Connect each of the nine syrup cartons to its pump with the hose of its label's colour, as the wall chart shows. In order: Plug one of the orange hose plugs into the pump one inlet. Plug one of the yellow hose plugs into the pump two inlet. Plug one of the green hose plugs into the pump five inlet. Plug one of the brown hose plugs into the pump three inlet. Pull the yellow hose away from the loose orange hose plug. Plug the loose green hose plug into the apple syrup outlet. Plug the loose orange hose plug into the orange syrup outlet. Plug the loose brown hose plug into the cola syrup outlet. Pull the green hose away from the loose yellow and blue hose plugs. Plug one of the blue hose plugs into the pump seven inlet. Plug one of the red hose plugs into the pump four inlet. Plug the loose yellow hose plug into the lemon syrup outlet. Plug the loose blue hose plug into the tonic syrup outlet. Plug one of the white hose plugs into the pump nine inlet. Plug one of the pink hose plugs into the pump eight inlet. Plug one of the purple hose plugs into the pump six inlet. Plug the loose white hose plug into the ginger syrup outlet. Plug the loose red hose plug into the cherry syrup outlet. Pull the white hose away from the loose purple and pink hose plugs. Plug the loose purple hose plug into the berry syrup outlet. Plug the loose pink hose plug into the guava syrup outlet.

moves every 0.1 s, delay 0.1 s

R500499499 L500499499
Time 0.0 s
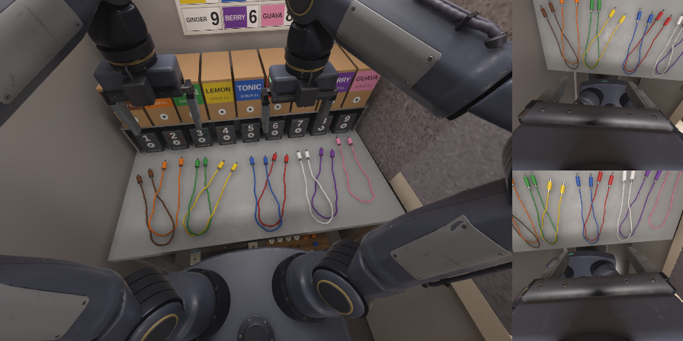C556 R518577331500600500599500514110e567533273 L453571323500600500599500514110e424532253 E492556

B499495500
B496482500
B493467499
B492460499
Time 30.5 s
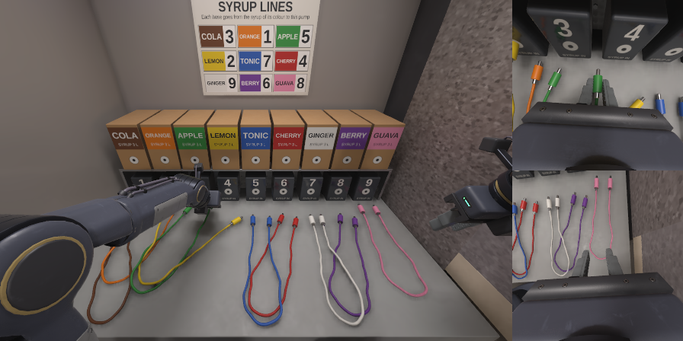C531 R595577321501591542600500499030e585551223 L458618385504577564600499495017e443542276 E500531

L553497505500498500500
L553498505500498500500
L552498506500498500500
L549498507
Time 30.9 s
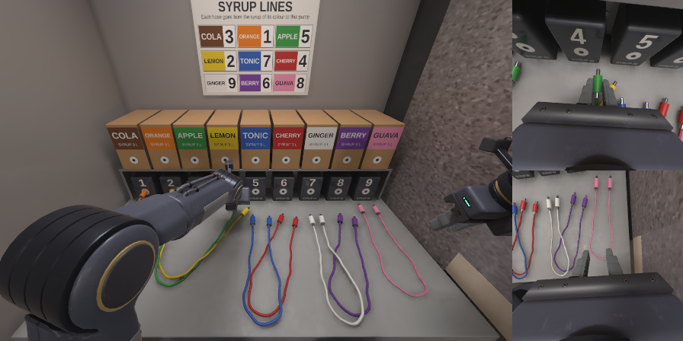C531 R595577321501591542600500499030e585551223 L483617388501577564600500498017e458544280 E500531

L539499509501499500500e532511508
L526500511
L513500510
L504500508
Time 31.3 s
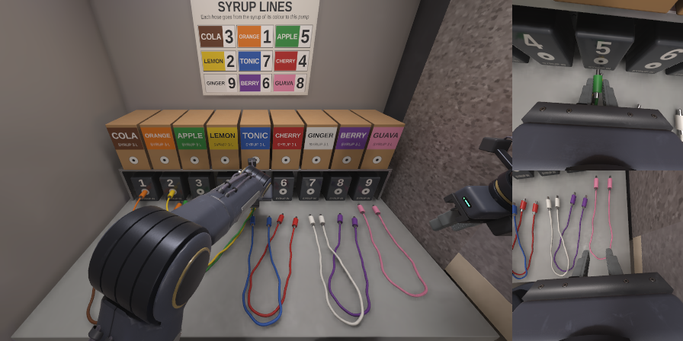C531 R595577321500591542600500499030e585551223 L497617391500577564600500500017e471548283 E500531

hold
L499500501
hold
hold
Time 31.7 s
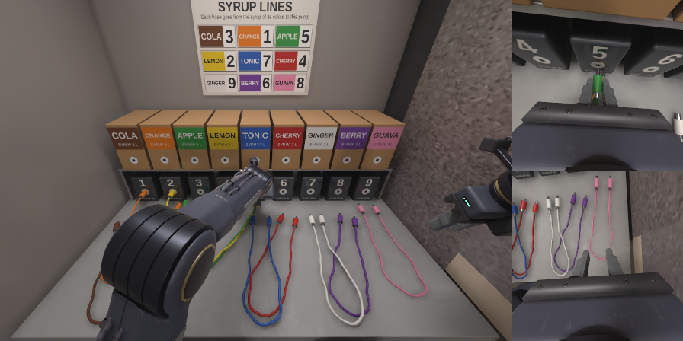C531 R595577321500591542600500499030e585551223 L499617394500577564600500499017e472549285 E500531

L499498499500499500500
hold
L499499499
hold
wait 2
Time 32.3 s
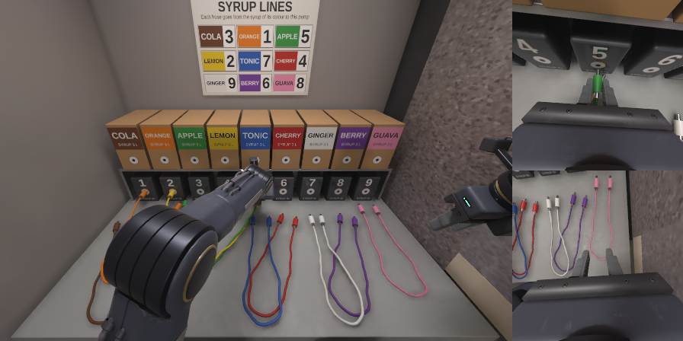C531 R595577321500591542600500499030e585551223 L498617394500577564600500500017e473550285 E500531

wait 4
L498499500499500500500
L497499502
L497499504
L499499505
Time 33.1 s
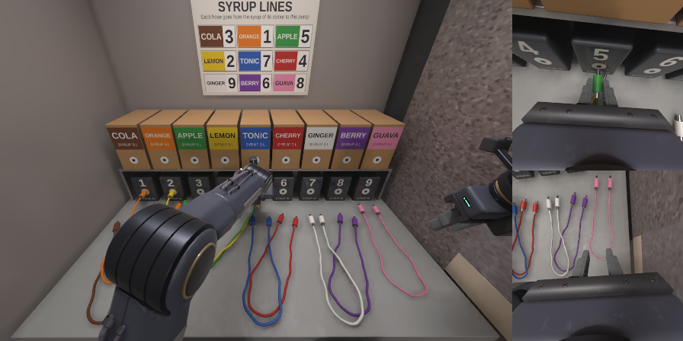C531 R595577321500591542600500499030e585551223 L498617394500577563600500500017e472550286 E500531

L499499505
L499499505
L499499505
L498499506
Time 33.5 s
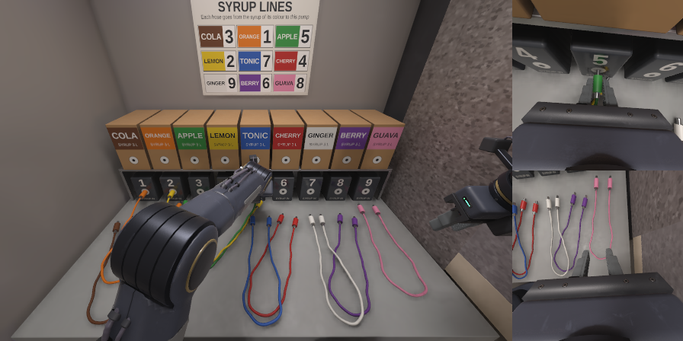C531 R595577321500591542600500499030e585551223 L498617397500578563600500500017e472551288 E500531

L498499507
L498500508
L498499507
L498500509
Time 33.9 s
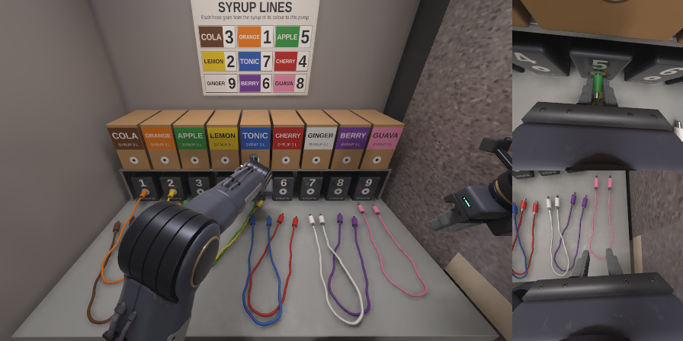C531 R595577321500591542600500499030e585551224 L498617399500578563600500500017e473552290 E500531

L498500511
L498500513
L498499511
L498499514
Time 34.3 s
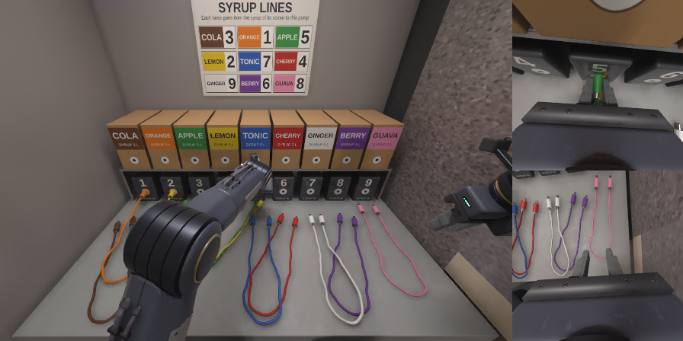C531 R595577321500591542600500499030e585551224 L498617400500579562600501500017e473553292 E500531

L499501501500500500500
L499500501502500500500
hold
hold
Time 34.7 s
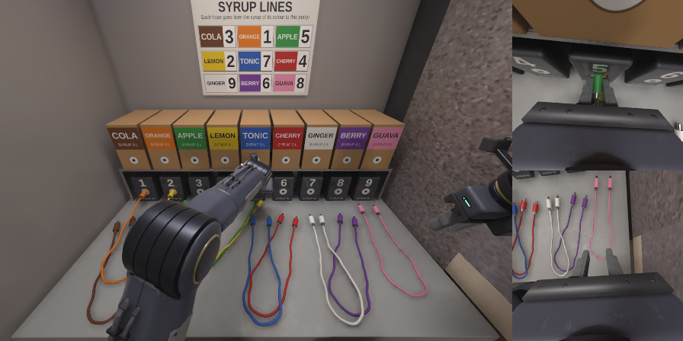C531 R595577321500591542600500499030e585551224 L498617399499579562600501500017e473553291 E500531

hold
hold
L499499499500500500500
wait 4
L499499499500500500513
hold
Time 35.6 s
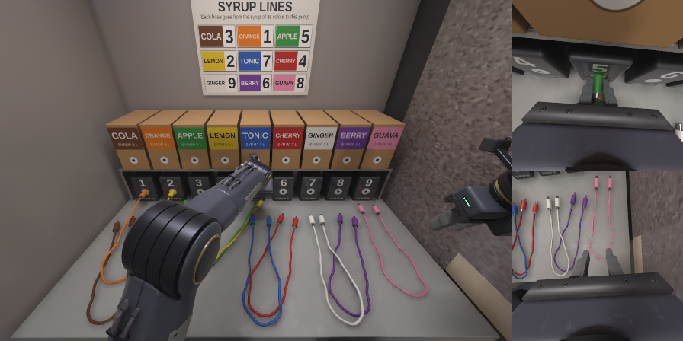C531 R595577321500591542600500499030e585551223 L498617399499578562600501500017e473553291 E500531

hold
hold
hold
hold
L499495497501500499500
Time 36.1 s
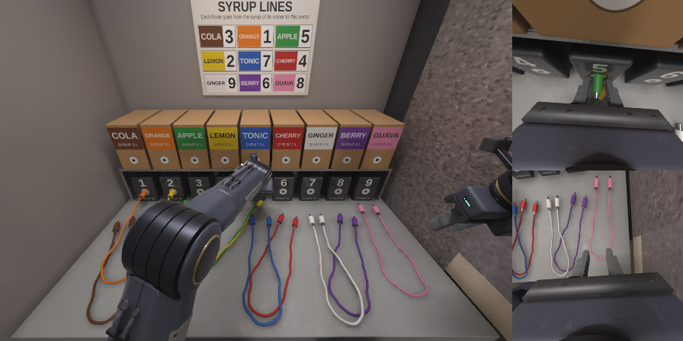C531 R595577321500591542600500499030e585551223 L498617399499578562600501500030e473553291 E500531

L497490493
L491485487501499499500
L483483482501498500500
L470487481501497500500
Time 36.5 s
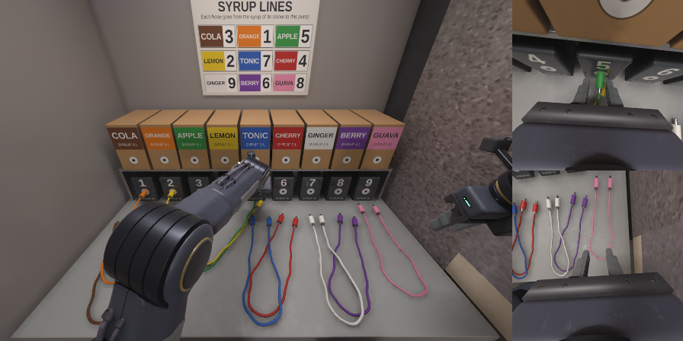C531 R595577321500591542600500499030e585551223 L496613396499578563600500501030e471550288 E500531

L459493482500497500500
L450498483500496500500
L449499484500496500500
L448500484500495500500
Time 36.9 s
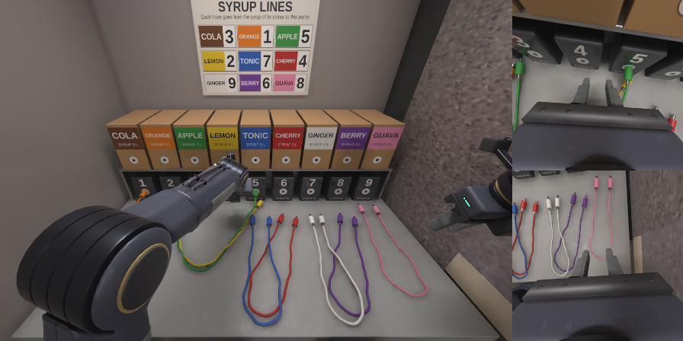C531 R595577321500591542600500499030e585551223 L479610389496577564600500506030e462544280 E500531

L446500484500495500500
L446500484501495500500
L446500484501495500500
L448500484500495500500
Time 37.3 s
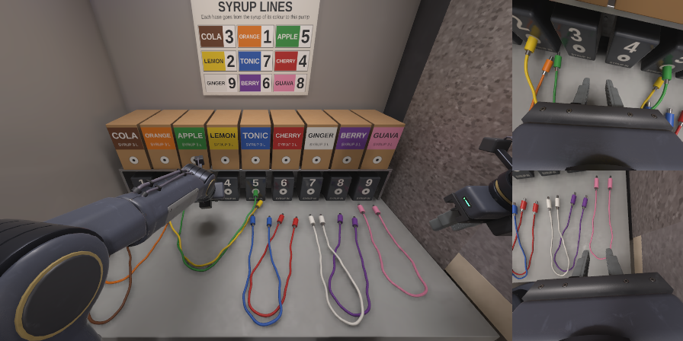C531 R595577321500591542600500499030e585551223 L456611382492577564599499513030e450541273 E500531

L448500484500495500500
L447500484500495500500
L447500485500495500500
L446500485500495500500
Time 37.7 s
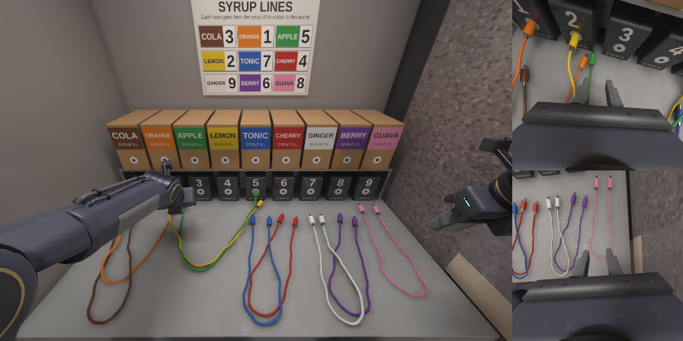C531 R595577321500591542600500499030e585551224 L434611376488576563598499520030e438540266 E500531

L448500484500495500500
L448500484501495500500
L448500484501495500500
L450500485500495500500
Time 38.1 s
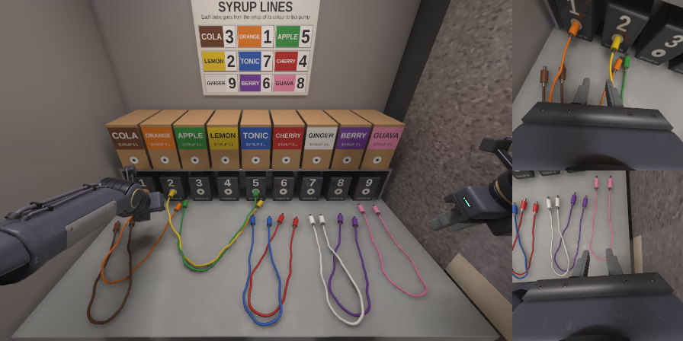C531 R595577321500591542600500499030e585551224 L412611370484576563596499526030e428541260 E500531

L455499487500496500500
L467500490500497500500
L477500493
L489499497
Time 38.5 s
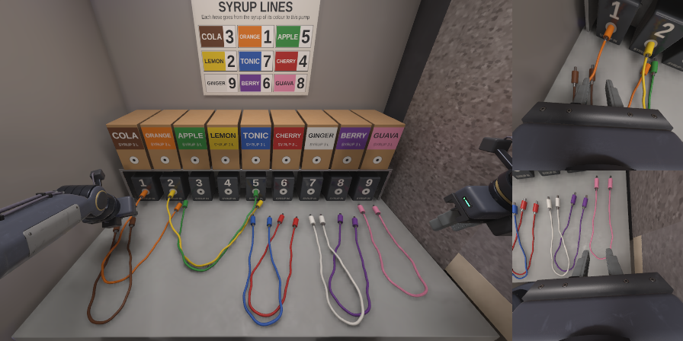C531 R595577321500591542600500499030e586551224 L396611366481576562595498531030e423542257 E500531

hold
hold
hold
hold
L506503498502500501494
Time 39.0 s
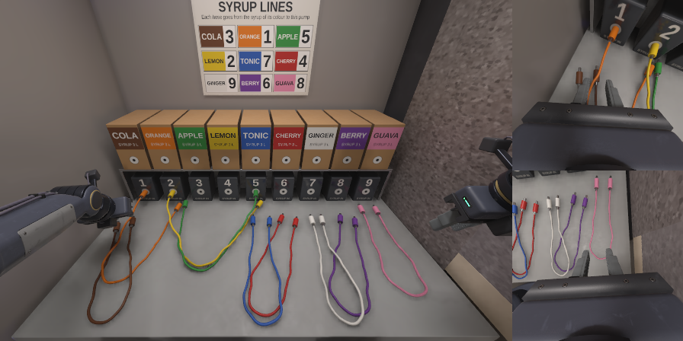C531 R595577321500591542600500499030e586551224 L393611365480576562595499532030e423542257 E500531

L511508497504500502500
L514513498505501502500
L514517500505501502500
L509518506503501502500
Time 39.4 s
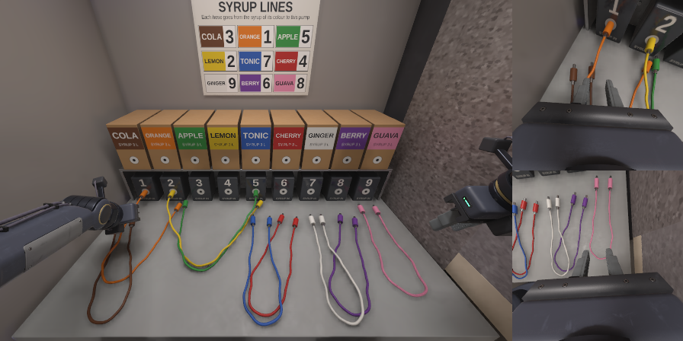C531 R595577321501591542600500499030e586551224 L398615365479572566595499531024e422542255 E500531

L501516511
L493512508
L488507503
L487503498501500500500
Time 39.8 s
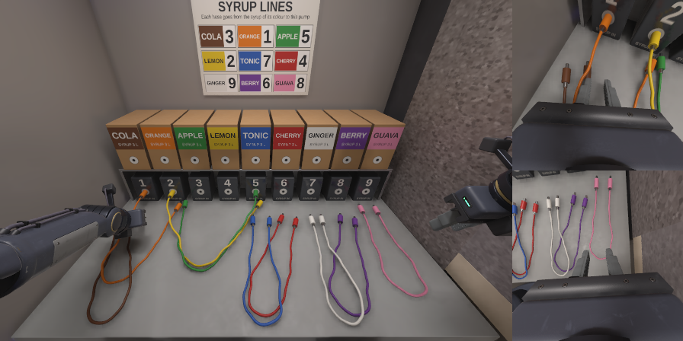C531 R595577321500591542600500499030e585551223 L398622368478571567595500530024e426541262 E500531

L488500497
L490501499
L493504503
L495509506
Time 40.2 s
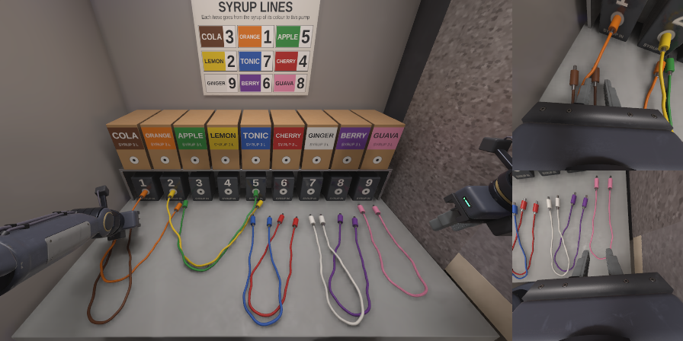C531 R595577321500591542600500499030e586551224 L394622368478570568595500530024e424542263 E500531

L496511509
L497509509
L498506506
L499503503
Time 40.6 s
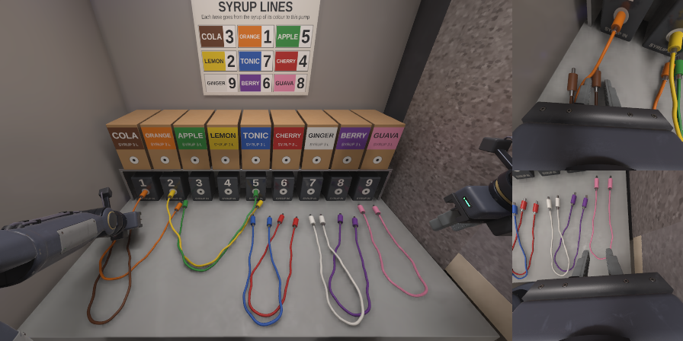C531 R595577321500591542600500499030e586551223 L392626371478570568595500530024e424543268 E500531

hold
hold
L500499499500500500476
hold
hold
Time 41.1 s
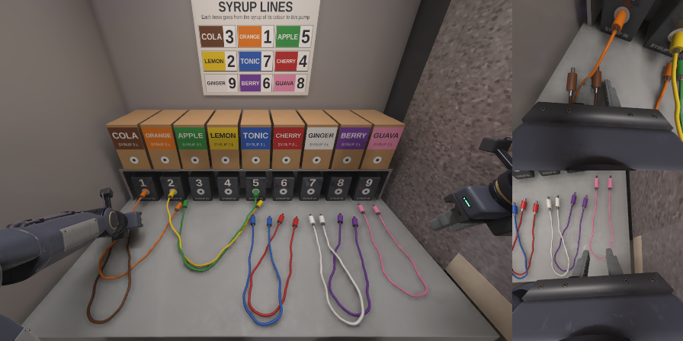C531 R595577321501591542600500499030e586551224 L392627372478570568595500531024e424543270 E500531

hold
hold
hold
L503497501
L507494502
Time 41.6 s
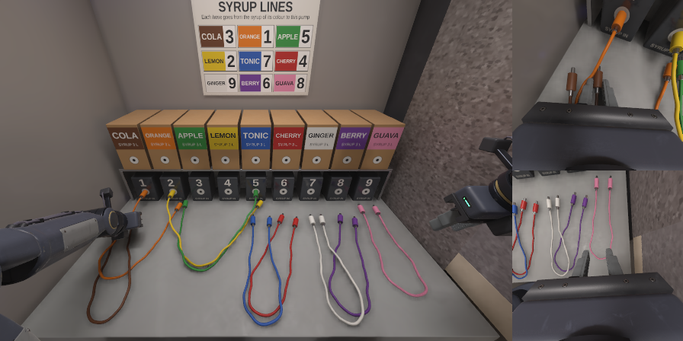C531 R595577321501591542600500499030e586551224 L392627372478570568595500531017e424543270 E500531

L511487503
L512481503
L511473503
L512468503500501500500
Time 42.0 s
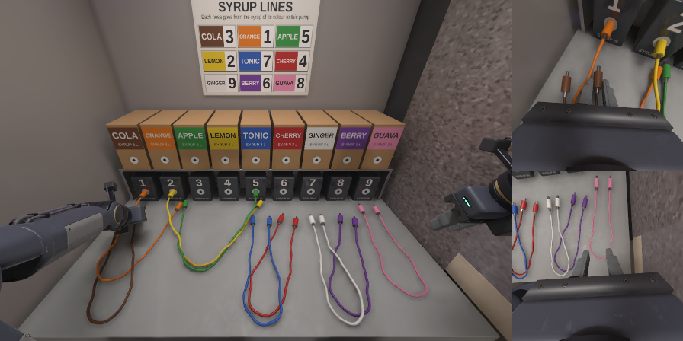C531 R595577321501591542600500499030e585551223 L395623373478570568595500530017e427542268 E500531

L521470506500504500500
L531478509501506500500
L542487513501508500500
L551493515501510500500
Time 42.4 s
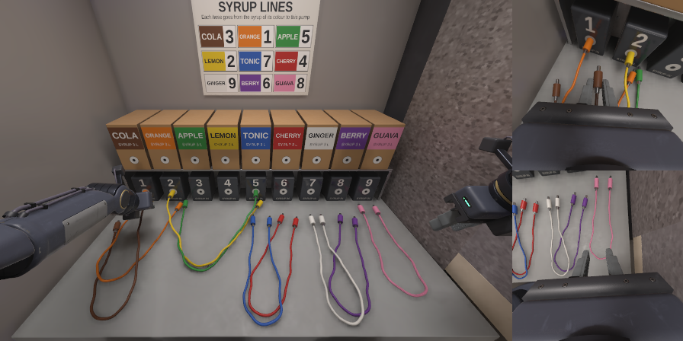C531 R595577321501591542600500499030e586551224 L406610377482570569597500525017e428541264 E500531

L553500516501510500500e516499512
L554506516501510500500
L551511515500510500500
L548513515500510499500
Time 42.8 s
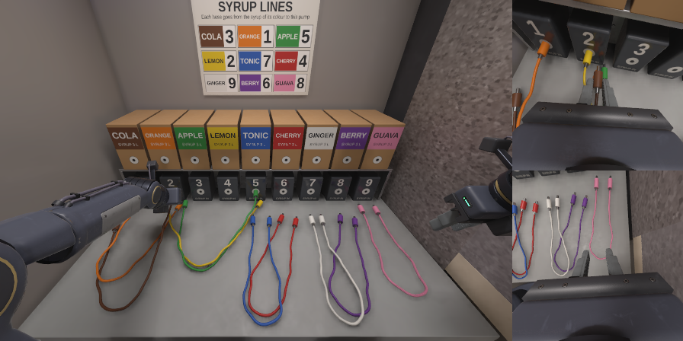C531 R595577321501591542600500499030e585551223 L426611383491569572599500512017e434541268 E500531

L538512516501508499500
L528510517501506500500
L514506513
L506503509
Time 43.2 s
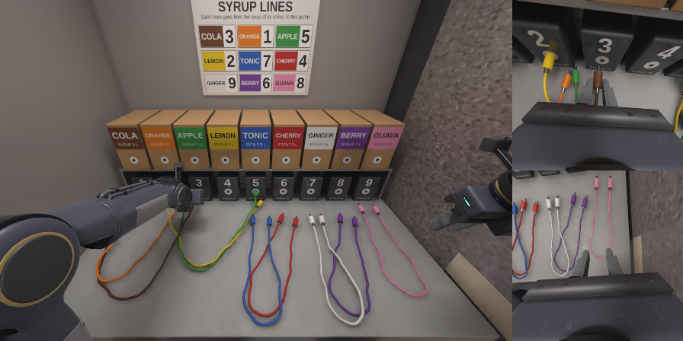C531 R595577321500591542600500499030e585551223 L444616391500569572600500500017e439542276 E500531

L500500504
L499499501
hold
hold
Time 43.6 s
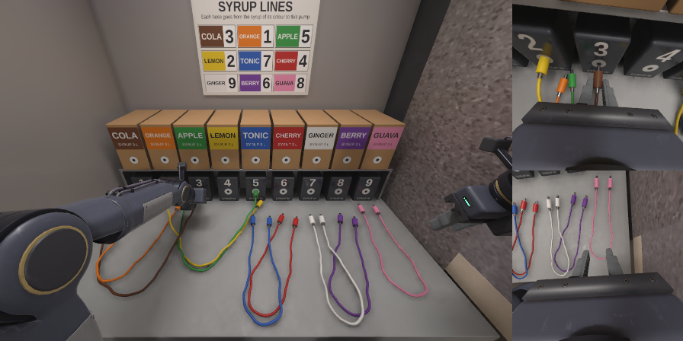C531 R595577321500591542600500499030e585551223 L444617393500569572600500500017e440543279 E500531

hold
hold
hold
L500499500
L500499502
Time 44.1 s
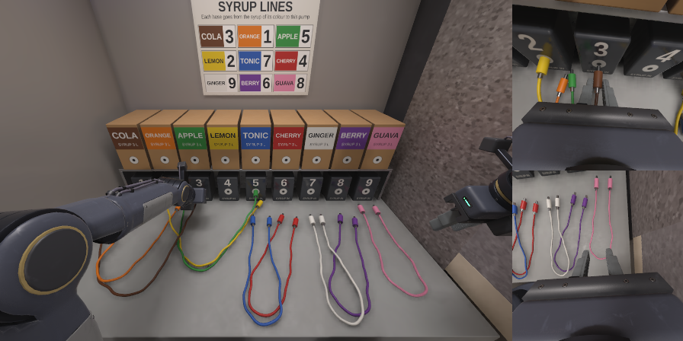C531 R595577321500591542600500499030e585551223 L444617392500569572600500500017e440543279 E500531

L499500504
L499500505
L499499505
L500499504
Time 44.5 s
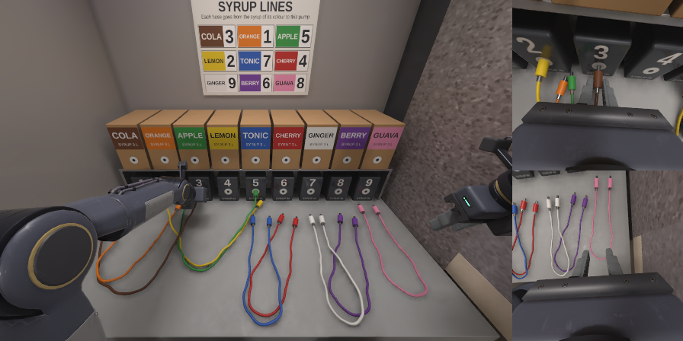C531 R595577321500591542600500499030e585551223 L444617394500569572600500500017e440544281 E500531

L499499506
L499499507
L499499508
L499499508
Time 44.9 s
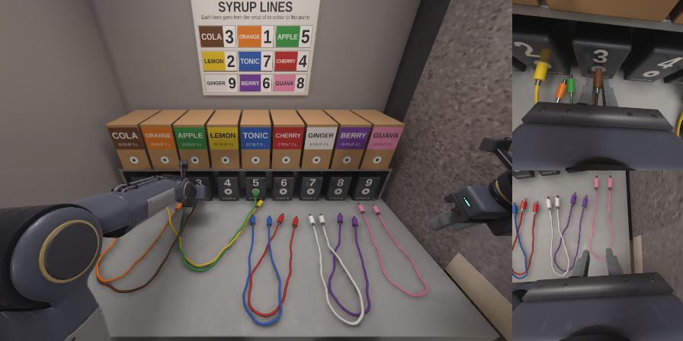C531 R595577321500591542600500499030e585551224 L444617396500570572600500500017e440544283 E500531

L499499509
L499499511
L499499512
L499500500500500500500
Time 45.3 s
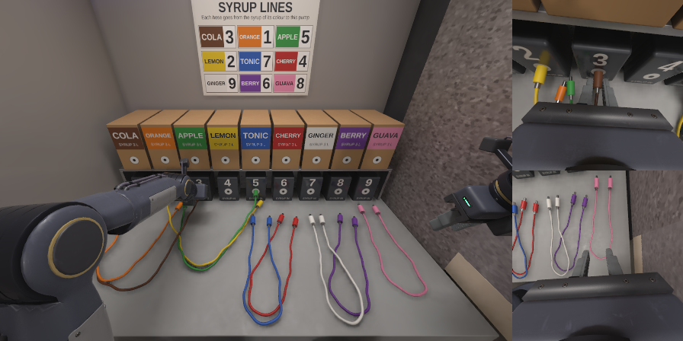C531 R595577321500591542600500499030e585551224 L444617398500570571600500500017e441545285 E500531

L499499500502500500500
hold
hold
L500499501
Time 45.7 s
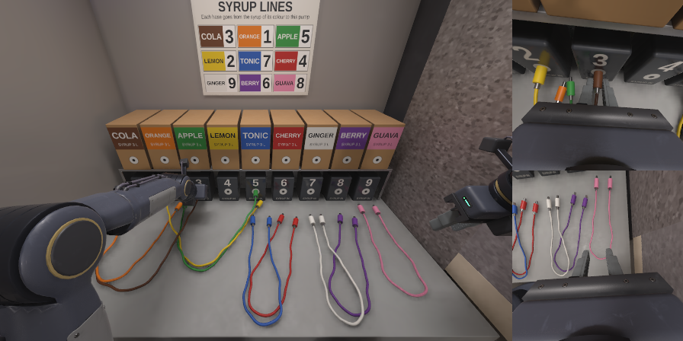C531 R595577321500591542600500499030e585551224 L444617397500570572600500500017e440545284 E500531

hold
L500499499500500500500
hold
hold
hold
L499499499500500500513
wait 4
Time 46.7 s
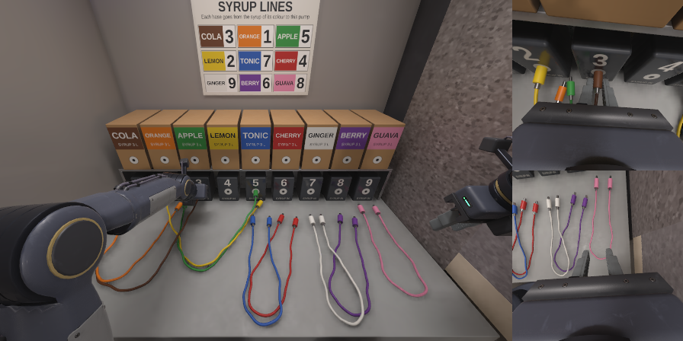C531 R595577321500591542600500499030e585551223 L444617397500570571600500500017e441545284 E500531

hold
L500500499
hold
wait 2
L499494495501500500500
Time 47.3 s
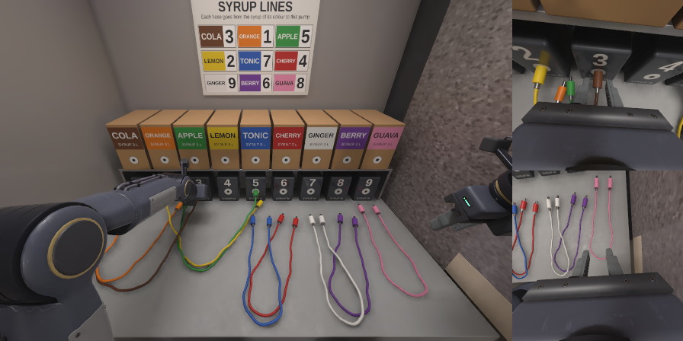C531 R595577321500591542600500499030e585551223 L444617397500570571600500500030e441545284 E500531

L498489489
L495486480498501500500
L491487474493502500500
L485493471488502500500
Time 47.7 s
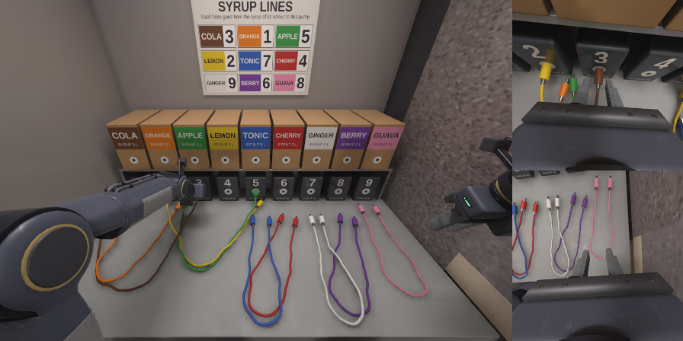C531 R595577321500591542600500499030e585551223 L443614393500570571600500499030e439543279 E500531

L480499470484503500500
L476503470482503500500
L475504470481503501497
L475504469480504501500
